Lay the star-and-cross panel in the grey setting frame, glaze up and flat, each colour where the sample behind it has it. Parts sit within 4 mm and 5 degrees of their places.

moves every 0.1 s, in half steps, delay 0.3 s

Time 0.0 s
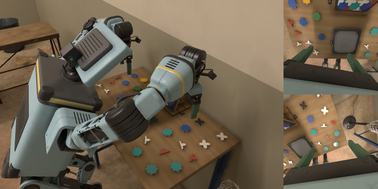C538 R542647420499600499538500407110e491612367 L478660518500600500539500408110e429625574

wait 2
R500500496500502500500
R502498488501504498500
R502498479504506497500
R503498472504510497500
R504498466504512497500
R502498461506514496500
R501502454506516496500
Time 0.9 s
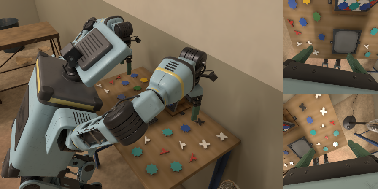C538 R543647417501600501534501406110e490612365 L478660518500600500539500408110e429625574

R502502449506518496500
R502506445509520496500e476518451
R499508441511520497500e471522447
R497512440513522497500e472530445
R496518442515522497500e473538443
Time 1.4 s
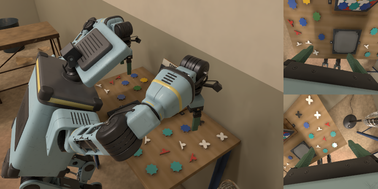C538 R543647405505600506520505402110e486616355 L478660518500600500539500408110e429625574

R495526444515522497500
R493530447516524499500
R493536453520524501500
R492542462521520499500e476564451
R492546471522518500500
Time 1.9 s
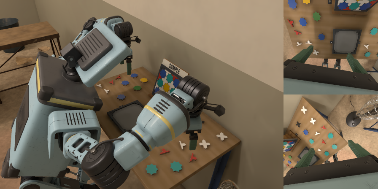C538 R542652389511598518500518402110e478625339 L478660518500600500539500408110e429625574

R492548485523518503500
R492552498525516504500
R493552514525514504500
R492556525526512507500
R489558530519508512500e506578496 Le500500500
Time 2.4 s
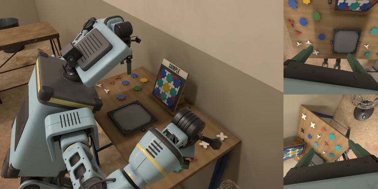C538 R540665382515592536481538410110e473645326 L478660518500600500539500408110e429625574

R486558531510504516500e512560504
R482560540505502521500e522558514
R481556546503500520500e525550517
R482548552501498516500e527542521
R480548561500494518500
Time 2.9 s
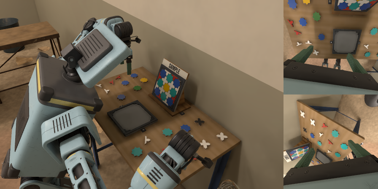C538 R537680389509586550470550419110e474668324 L478661518500600500539500408110e429626574

R480536566497492514500
R476530569496492512500e542530537
R475526570495490509500e540518536
R473520569492488507500e542512540
R471516569490488506500e545508543
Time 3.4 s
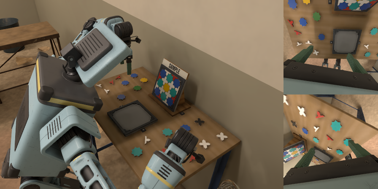C538 R531692405494587549466544417110e484680331 L478660518500600500539500408110e429625574

R472512567489488503500e544502545
R471510564488486501500e543496547
R470506559485486499500e541488546
R472506551484488496500e538484544
R472504546485490494500e534482542
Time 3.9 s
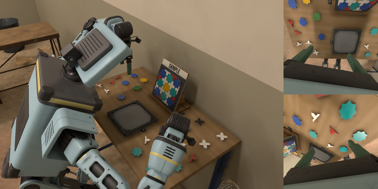C538 R524697424484590540473535410110e496684343 L478660518500600500539500408110e429625574

R473502540485490494500e531478541
R475500535484490492500e529474540
R477500531485492490500e525472538
R480502526485492490500e522472536
R485500521485494490500e519470532
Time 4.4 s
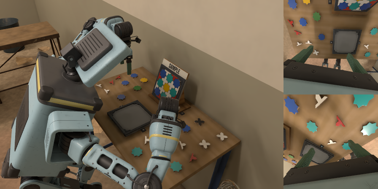C538 R516698437485596524485521404110e506679355 L478660518500600500539500408110e429625574

R487500516487494491500e516470531
R487500511488496492500e512476524
R490500511488496492500e511478526
R491500509490496493500e509478518
R495500506492498494500e506480514
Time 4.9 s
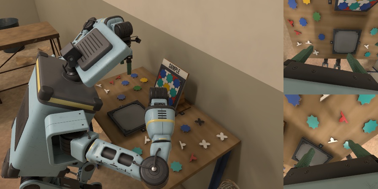C538 R512698443493599509492509401110e512671365 L478660518500600500539500408110e429625574

R495500504494498495500e505488512
R496498503496498495500
hold
R500500500498500499500
hold
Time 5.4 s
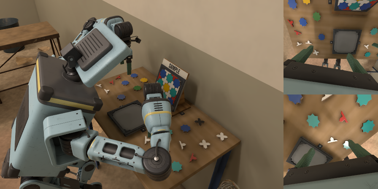C538 R510698444499600501495501400110e514666370 L478660518500600500539500408110e429625574

hold
R500510500500500500460e498496495 L496510507500504500460
R500524500500500500460e497494489 L489522517500506500460
R500540500500500500460e496498487 L484536528500510500460
R499552502500500500460e497510489 L476548537500512500460
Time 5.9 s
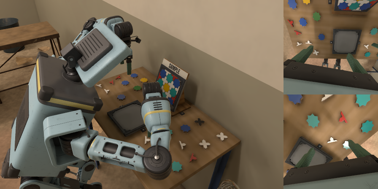C538 R510698444500600500495500400110e514666371 L478661518500600500539500408110e429625574

R500554500500500500460 L472562546500512500460
R500552500500500500464 L467572555500512500464
R500542500 L464578558500514500500
R500526500 L464576556500514500500
R500512500 L464574556500512500500
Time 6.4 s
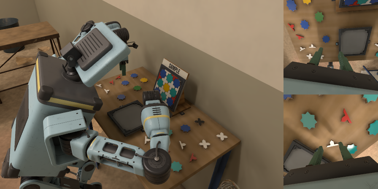C538 R510712444500600500495500400037e513669368 L471676530500600500528500404037e420636585

L466576557500512500500e434548531
L466576557502512501500e435544525
L464574558502512501500e433548522
L464572558500514500500e428546517
L464572558500514500500e427538512
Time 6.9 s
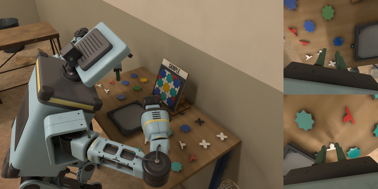C538 R510716444500600500495500400029e513671368 L461697545500600500516500401030e403650595

L468558553500512500500
L472542546500512500500
L477528535502508501500
L485516524502506501500
L492508512
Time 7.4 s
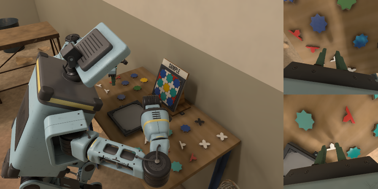C538 R510715444500600500495500400029e513671368 L453713559500600500505499400030e388659598

L498502504
hold
hold
hold
R496512498
R493524496500502500500
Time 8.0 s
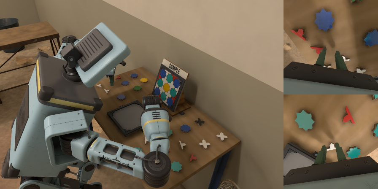C538 R510716444500600500495500400029e513671368 L450716563500600500501500400030e381662598

R493528496
R496522498
R500514500
R500508500
R500504500
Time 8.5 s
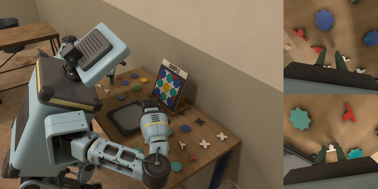C538 R509720444500600500494500400029e513673367 L450716563500600500501500400030e381662598

hold
R502500501501500498480
hold
hold
hold
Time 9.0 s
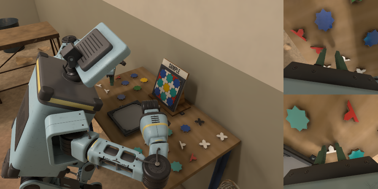C538 R509722444500600500494500400029e513674367 L450716563500600500501500400030e381662598

R500498500
R500486500500500500494
R497474501
R493464510500494500500e506478514
R485460521499488502500e511472526
R471468543499482502500e517482549
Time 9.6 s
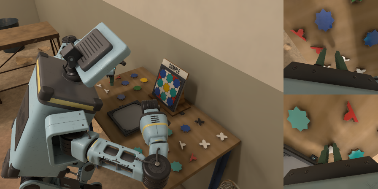C538 R509720444501600500494500400015e513673367 L450716563500600500501500400030e381662598

R459484562500478500500
R453494575500476500500
R450498575500476500500
R449500577502476501500
R450502575502478501500
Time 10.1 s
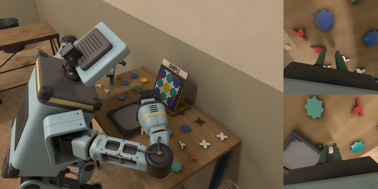C538 R503712453500600500507500400015e516669378 L450716563500600500501500400030e381661598

R454504567500478500500e501496581
R464504553500478500500e496494568
R475502539502482501500
R484502526502488501500
R492502512
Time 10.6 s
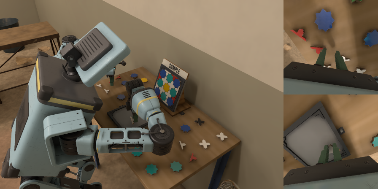C538 R490713473500600500529500404015e519669402 L450716563500600500501500400030e382661598

hold
hold
R500500500
hold
hold
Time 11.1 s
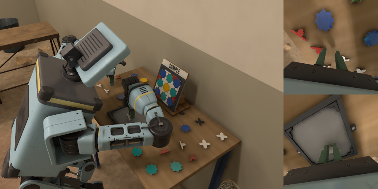C538 R486713479500600500538500407015e518669409 L450716563500600500501500400030e381661598

hold
B499498503
B495492510
B491484521
B487477530
B484472537
B483469540
B483469540
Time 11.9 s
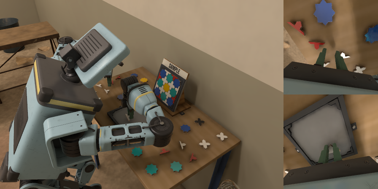C538 R484713478500600500542500409015e519669410 L444716560500600500505500400030e376661593

B484472536
B487477530
B492484521
B497493510
hold
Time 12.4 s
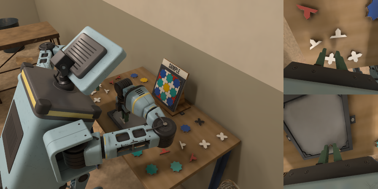C538 R477713472500600500554500416015e522669410 L426716548500600500519500402030e354661571

hold
hold
hold
hold
hold
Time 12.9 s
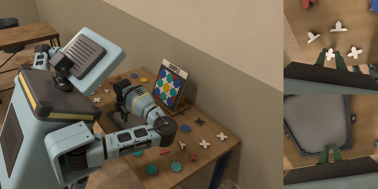C538 R476713471500600500556500417015e523669410 L423716546500600500522500402030e349661565

hold
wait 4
R497508497 L500510500
R495518493500498500500 L502522501
R497524495 L502524501
R498522499 L500522500
